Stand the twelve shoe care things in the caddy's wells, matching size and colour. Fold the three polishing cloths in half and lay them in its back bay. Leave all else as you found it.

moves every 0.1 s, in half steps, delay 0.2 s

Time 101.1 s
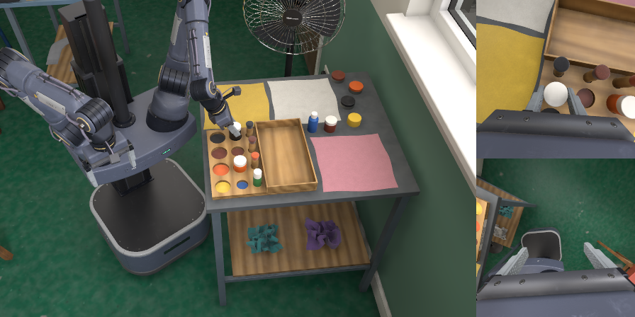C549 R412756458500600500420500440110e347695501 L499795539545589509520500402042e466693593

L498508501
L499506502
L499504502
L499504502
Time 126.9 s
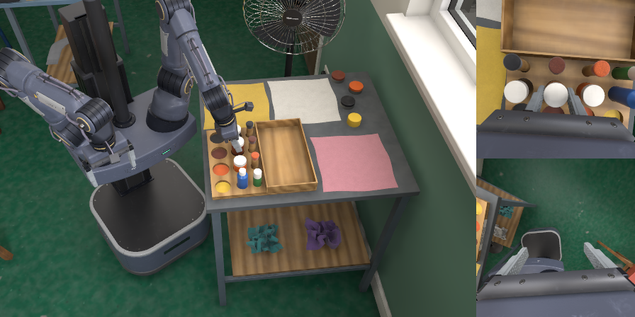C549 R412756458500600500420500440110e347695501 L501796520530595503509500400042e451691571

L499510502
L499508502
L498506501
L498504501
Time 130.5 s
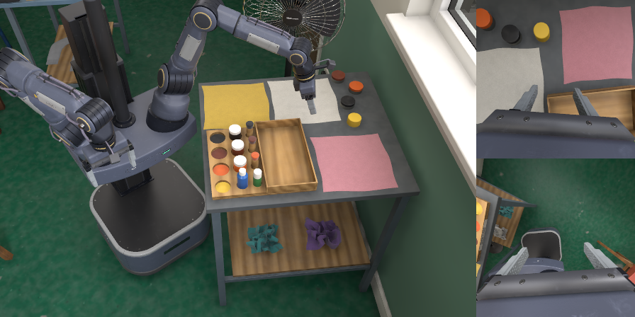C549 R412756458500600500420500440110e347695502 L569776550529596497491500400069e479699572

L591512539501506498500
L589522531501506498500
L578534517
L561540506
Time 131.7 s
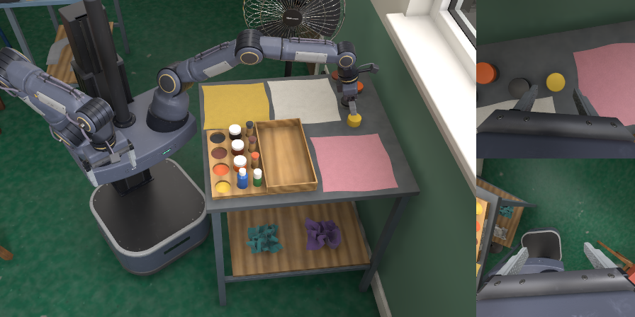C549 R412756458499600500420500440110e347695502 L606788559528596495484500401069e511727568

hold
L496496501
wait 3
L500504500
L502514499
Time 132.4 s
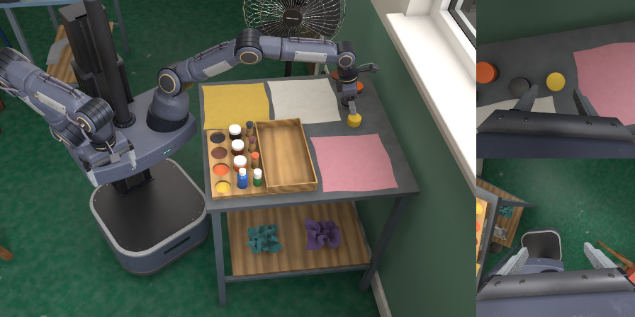C549 R412756458499600500420500440110e347695502 L605788559529596495484500401069e510726568

L506526500
L509532498501500498500
L509536498
L509536498
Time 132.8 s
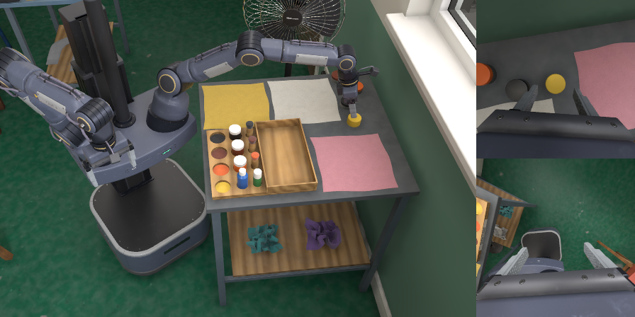C549 R412756458499600500420500440110e347695502 L607792559529596495484500401069e511728567

L508536500
L507530498
L504522499
L502514501
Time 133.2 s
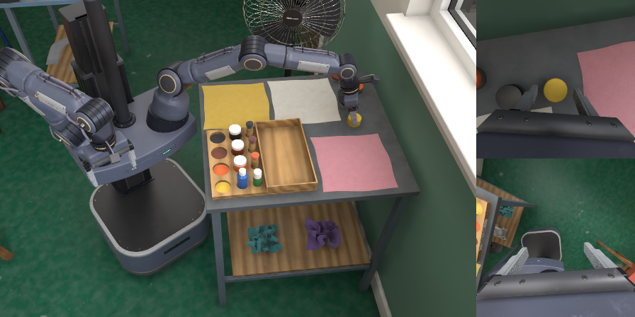C549 R412756458499600500420500440110e347695502 L609801558529596495484500401069e514733567

L499506502
hold
L498498499
hold
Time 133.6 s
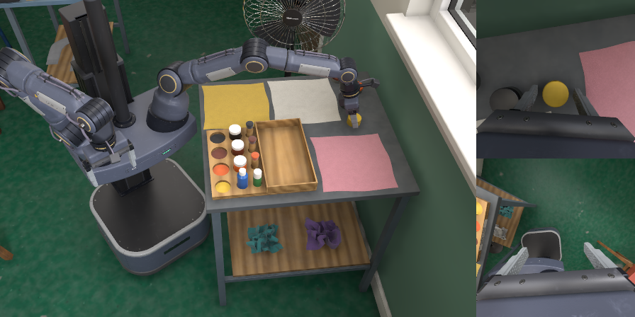C549 R412756458499600500420500440110e347695502 L610804559529596495484500401069e515735567

L498498499500502500497
hold
hold
hold
L498496501501500498497
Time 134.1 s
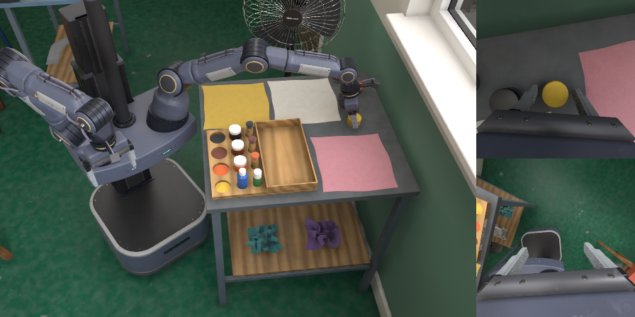C549 R412756458499600500420500440110e347695502 L610804558529596495483500401066e515735567

hold
L498496501500500500497
L498498501
L498498501500500500497
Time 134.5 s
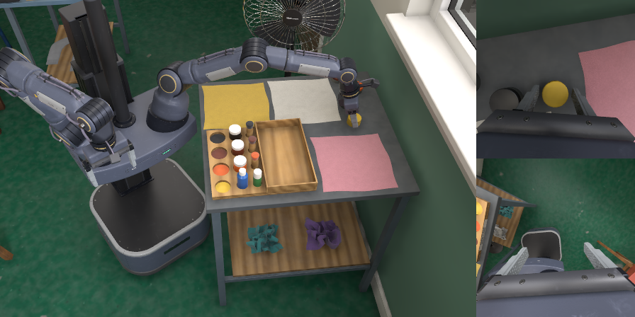C549 R412756458499600500420500440110e347695502 L610803558530595495483500401060e515734566

L498498499
L498498499500500500497
hold
L498498501500500500497
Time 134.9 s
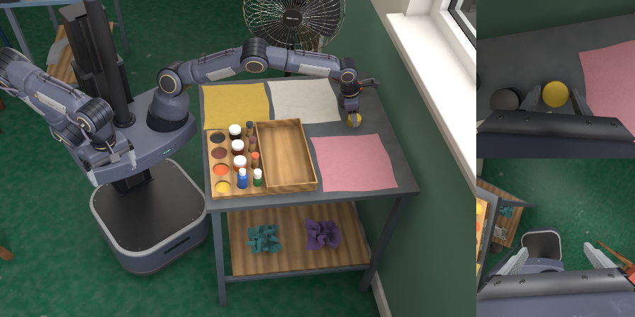C549 R412756458499600500420500440110e347695502 L610803558529595495483500401054e515735567

hold
L498496501498500499497
hold
L498496499500500500497
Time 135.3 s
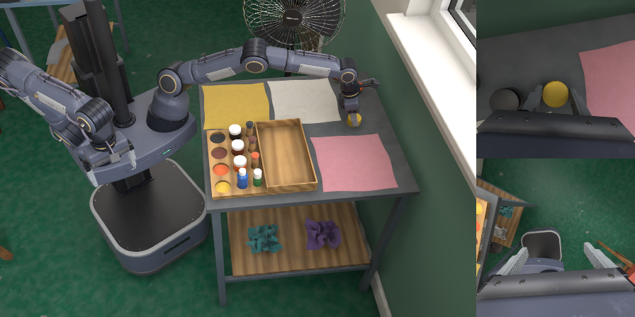C549 R412756458499600500420500440110e347695502 L610804558529596495483500401049e515735567

hold
L498498499501500498497
L498498501501500498497
hold
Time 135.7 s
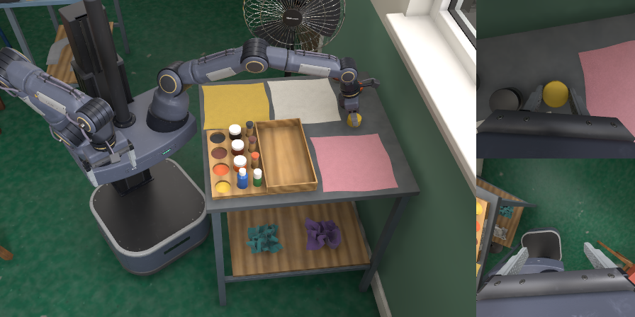C549 R412756458499600500420500440110e347695502 L610804558529596495483500401048e515735567

L498496501500500500497
hold
L498494501
L493478502e494494492
L487458502e487480494
L477432499
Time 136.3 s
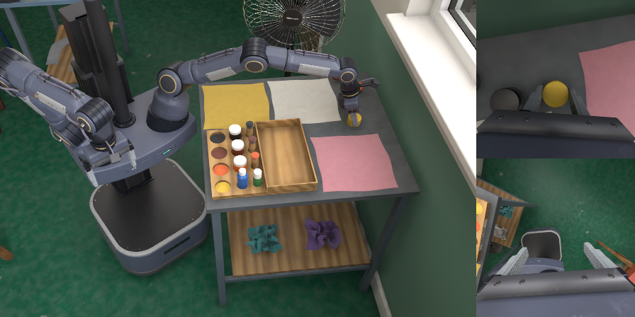C549 R412756458499600500420500440110e347695502 L610803559529595495483500401048e515734567

L468418497
L448424485500498500500
L430440469500496500500
L417460457500494500500
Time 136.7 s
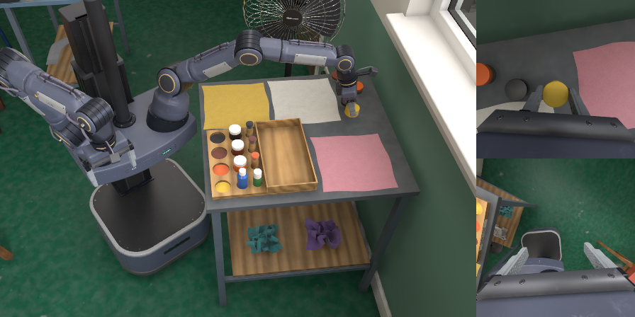C549 R412756458499600500420500440110e347695502 L604789558530595495483500401048e510727566

L410474450500494500500
L409482448499494502500
L411484449499494502500
L411484449500494500500
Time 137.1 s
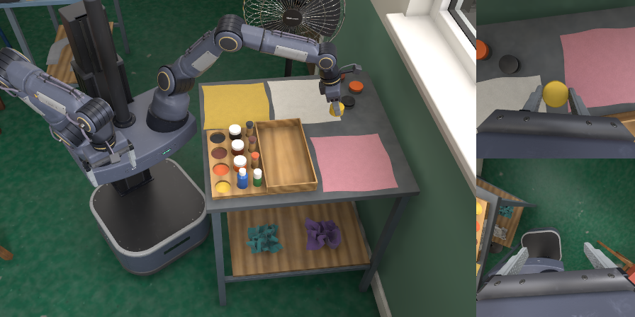C549 R412756458499600500420500440110e347695501 L587781549530595496487500401048e495711564

L411484449502494501500e435464493
L412484447e437470494
L412486445499496502500
L412490445499494502500
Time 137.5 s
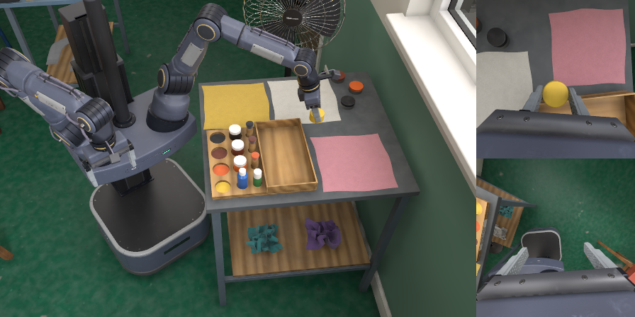C549 R412756458499600500420500440110e347695501 L565778536530595498492501400048e477700564

L413490443500494500500
L415492443500494500500
L417494442500494500500
L416498439500494500500
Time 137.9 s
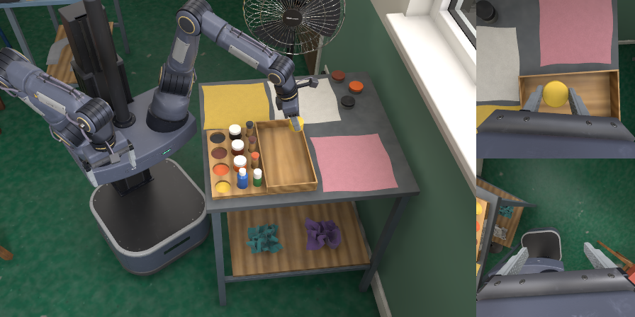C549 R412756458499600500420500440110e347695501 L548776526530595499495500400048e468696565

L416500438
L416500438499496502500e455500474
L418500438499494502500e455502468
L416500438500494500500
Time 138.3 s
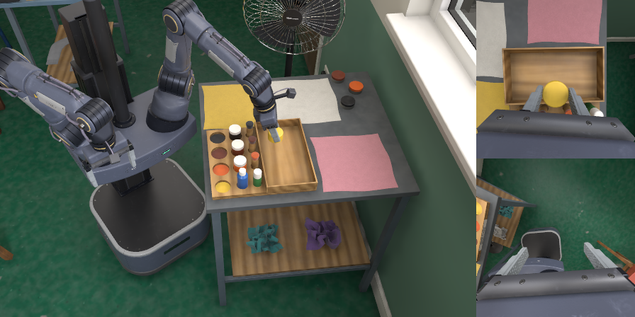C549 R412756458499600500420500440110e347695501 L530776513530595500499500400048e458694563

L418500438500496500500
L418500438499496502500
L417500436499496502500
L418500438500494500500
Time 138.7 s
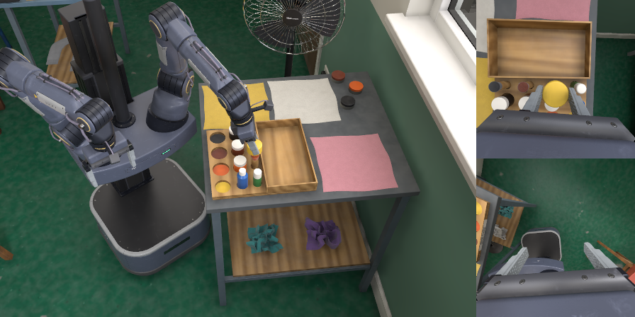C549 R412756458500600500420500440110e347695501 L510776498530595502504500400048e446696555

L418504438
L429522445500496500500
L442542456
L466562475498498499500
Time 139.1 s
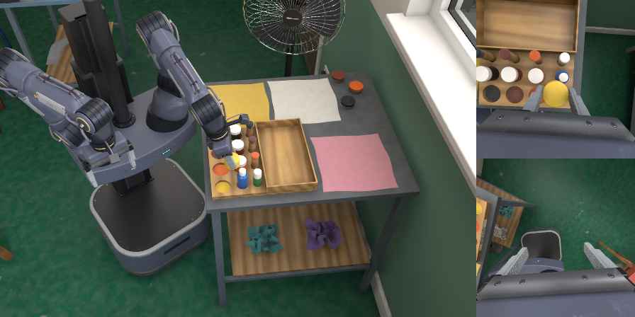C549 R412756458500600500420500440110e347695501 L495778486530595503507501400048e439698550

L487570494
L501560502
L501544502499500502500
L499522502
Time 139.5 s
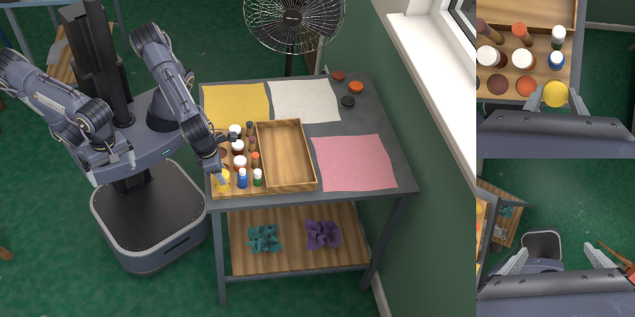C549 R412756458500600500420500440110e347695501 L488792481530595503509500400048e434703541

hold
hold
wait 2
L503498503
hold
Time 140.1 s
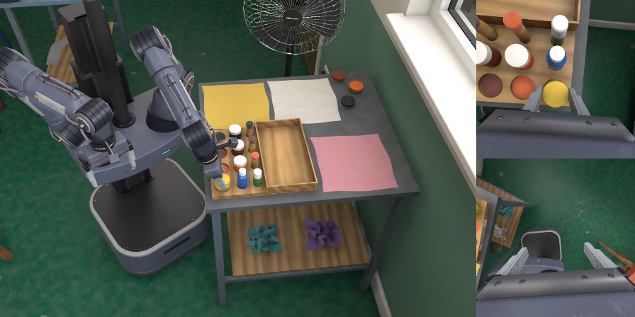C549 R412756458500600500420500440110e347695502 L488795481530595503509500400048e435704540

hold
L501500502
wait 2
L499500504
L499504504
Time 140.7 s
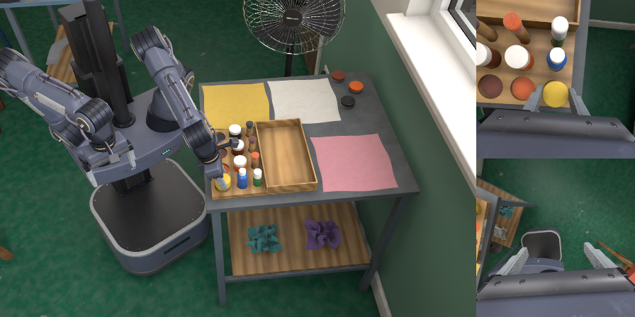C549 R412756458500600500420500440110e347695501 L489796481530595503509500400048e435704540

L499508504
L499508504
L499506504
L499504502
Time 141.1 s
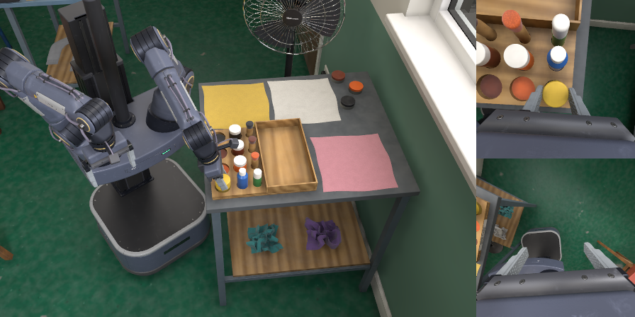C549 R412756458500600500420500440110e347695501 L489797482530595503509500400048e435704539

L499502502
hold
hold
hold
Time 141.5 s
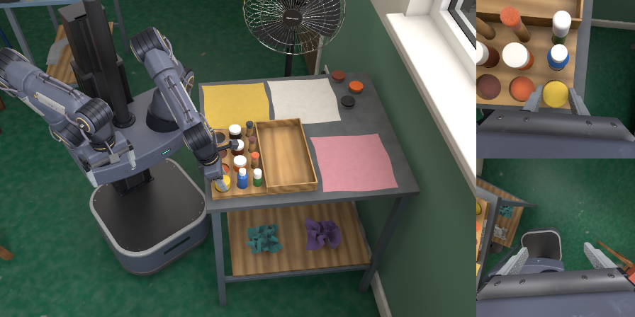C549 R412756458500600500420500440110e347695501 L489798482530595503509500400048e435704539

L499500502
L499504502501502498500
L499506502
L499508502
L499508502
L499508502
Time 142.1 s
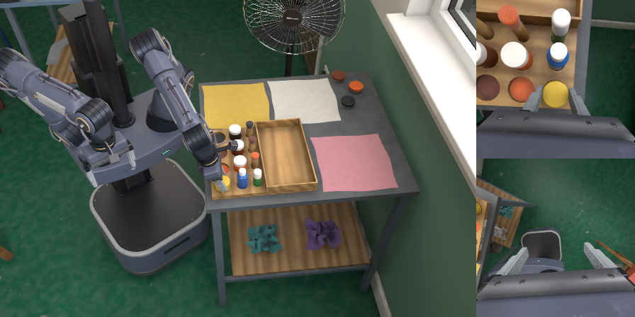C549 R412756458500600500420500440110e347695501 L489799482530595503508501400048e434705538

L499506502
L499504502
hold
hold
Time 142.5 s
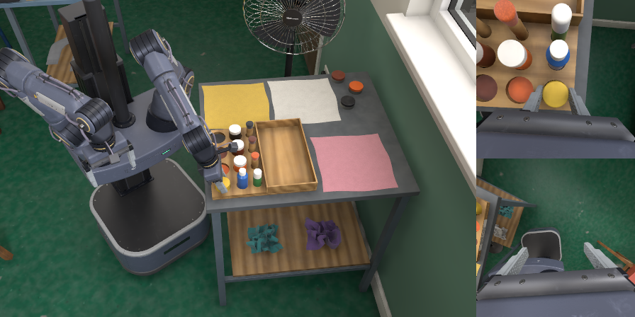C549 R412756458500600500420500440110e347695501 L489801482530595503508501400048e434705538

hold
L499498502498500499512
hold
hold
hold
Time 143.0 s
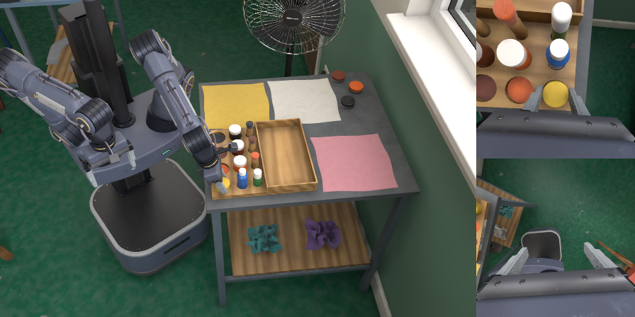C549 R412756458500600500420500440110e347695501 L488801482531595502508500400048e434705537

hold
hold
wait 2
L499482502500500500511
L499460504e494492515
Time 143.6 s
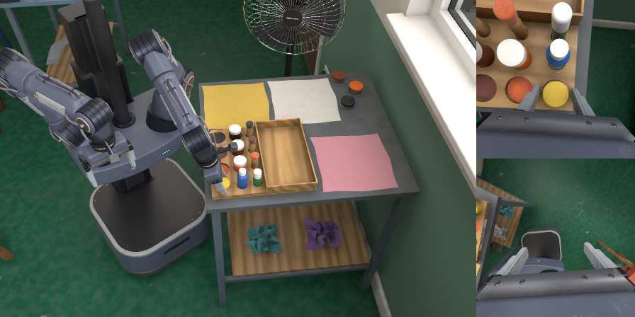C549 R412756458500600500420500440110e347695501 L488801482531595502508500400060e434705538

L497434503
L496416501
L499406504
L505408512
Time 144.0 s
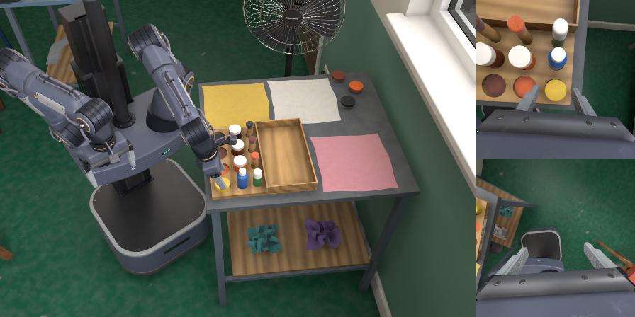C549 R412756458500600500420500440110e347695501 L488791482531595502508500400070e433703541

L525432535
L548458556
L562482571
L568492574500498500500
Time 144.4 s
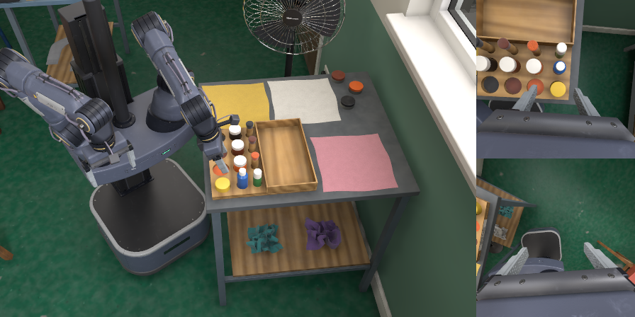C549 R412756458500600500420500440110e347695501 L493774488531595502508500400071e437697552

L569496577501498498500
L565498576
L565498576
L566496574
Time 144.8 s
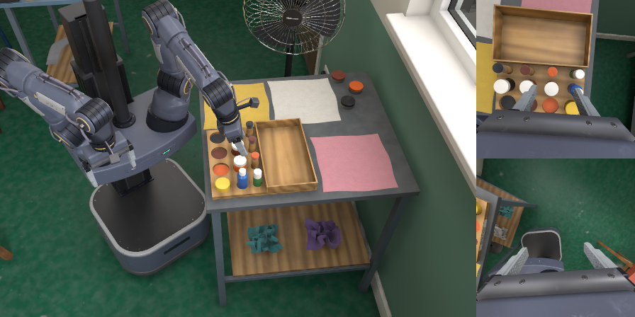C549 R412756458500600500420500440110e347695501 L506773502531595502508500400071e443694559

L564496573e526494531
L566496574501498498500e527496529
L567498576e531496530
L566496574
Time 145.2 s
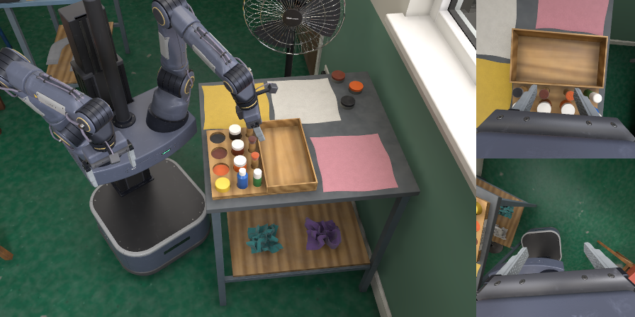C549 R412756458500600500420500440110e347695501 L521772517531595503508500400071e449692568

L567496576501500498500
L566498574
L566498574
L566498574
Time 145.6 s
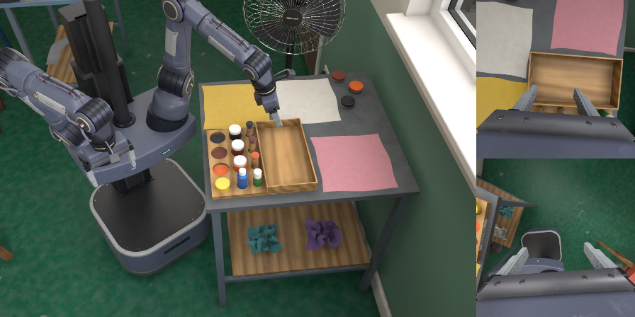C549 R412756458500600500420500440110e347695501 L536772533532595503509500400071e456691575

L567498576501498498500
L564500573
L566500574
L565502576501500498500
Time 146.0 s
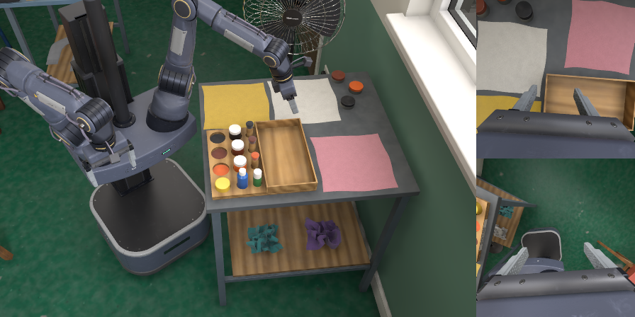C549 R412756458500600500420500440110e347695501 L550772548532595503510500400071e463692579

L564502573
L564502573
L566502574501498498500
L566502574
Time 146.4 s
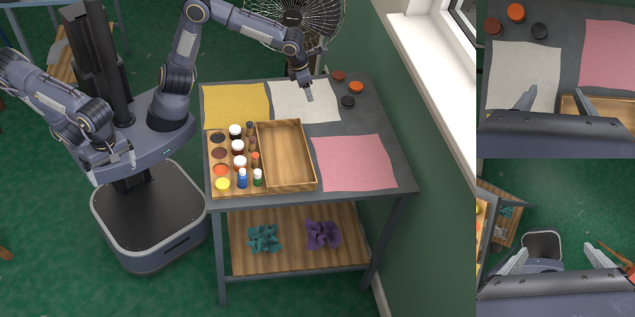C549 R412756458500600500420500440110e347695501 L565773564533594504510500400071e471695578

L564502573
L565502576
L563502575501500498500
L564502573
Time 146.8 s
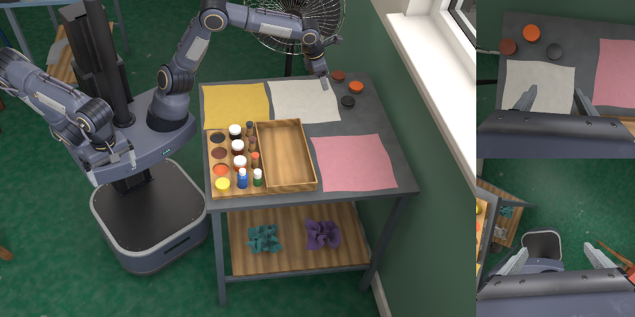C549 R412756458500600500420500440110e347695501 L580774579533594504510500401071e482700576

L566502574
L566506572501498498500
L568518566
L568532553
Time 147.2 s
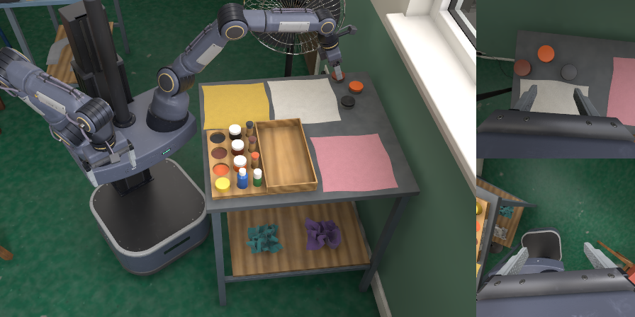C549 R412756458500600500420500440110e347695501 L595775595533594504510501401071e497709577

L560544537
L549548519
L536542506
L526530504
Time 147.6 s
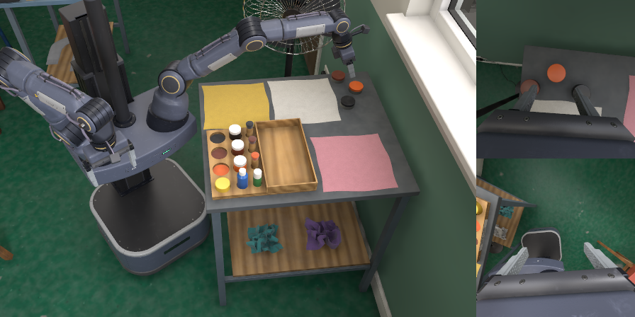C549 R412756458500600500420500440110e347695501 L609783604533594504511501401071e512725583

L512512502
hold
L498496501
hold
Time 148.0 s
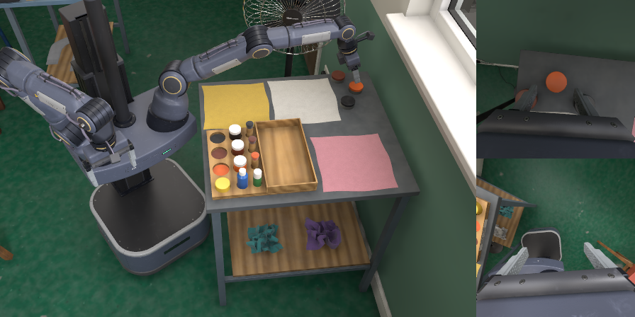C549 R412756458499600500420500440110e347695502 L614789605534594504511501401071e517734585

hold
hold
L496496499
L494496498
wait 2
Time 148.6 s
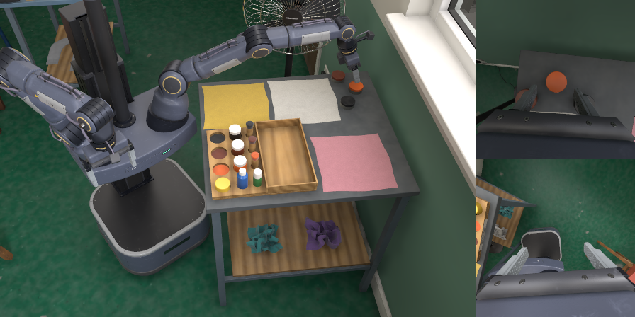C549 R412756458499600500420500440110e347695501 L614789605534594504511501401071e517734585

hold
L500506500
L504514501499500498500
L508524502
L508530502
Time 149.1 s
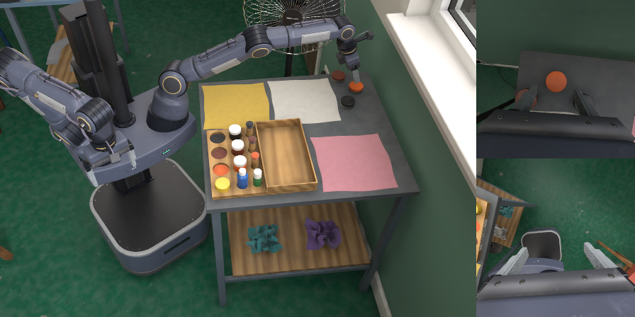C549 R412756458499600500420500440110e347695501 L614790604534594504511500401071e517734585

L510534501500502500500
L513536500
L512532502
L508528500501500498500
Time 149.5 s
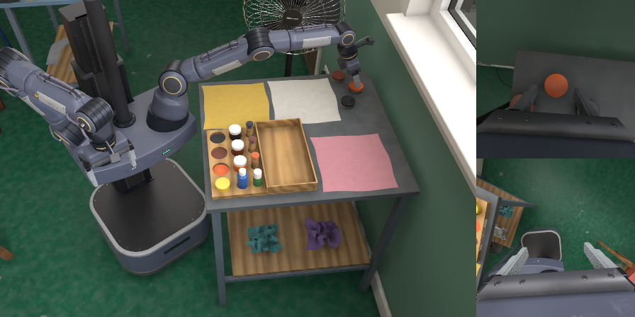C549 R412756458499600500420500440110e347695501 L616796605535594504511500401071e519738585

L506520500
L504514501
L501506502
hold
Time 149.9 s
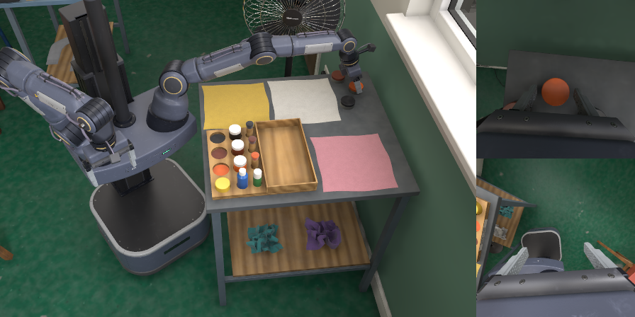C549 R412756458499600500420500440110e347695501 L619802605535594504510500401071e521743586

hold
L496496499500500500495
hold
L498498499
L498498501498500499495
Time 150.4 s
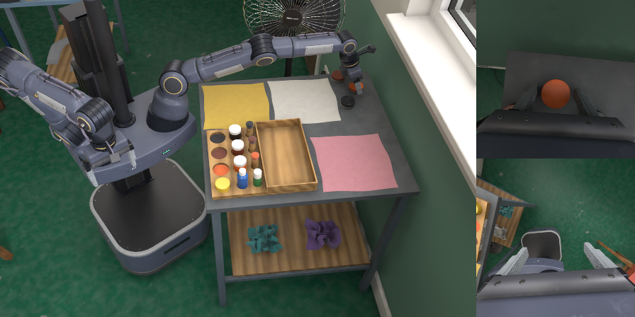C549 R412756458499600500420500440110e347695501 L619804605535594504510500401071e522744586

L498498501
L498496501500500500495
hold
L498498499500500500495
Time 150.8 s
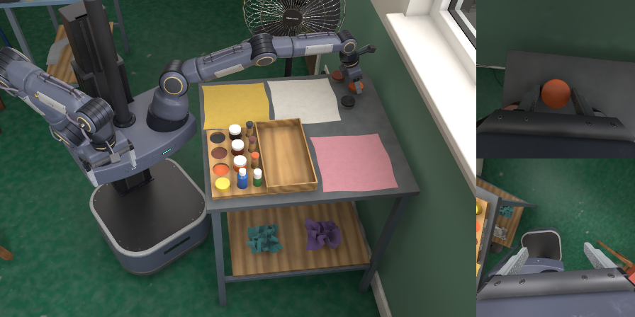C549 R412756458499600500420500440110e347695501 L619804605535594503510499401061e522744587

hold
hold
hold
L498498499501500498495
hold
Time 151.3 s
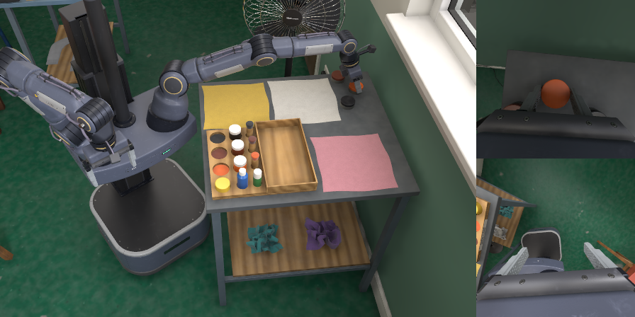C549 R412756458499600500420500440110e347695501 L619804605535594503510500401055e522744587

hold
hold
L492478500
L485456500500500500500
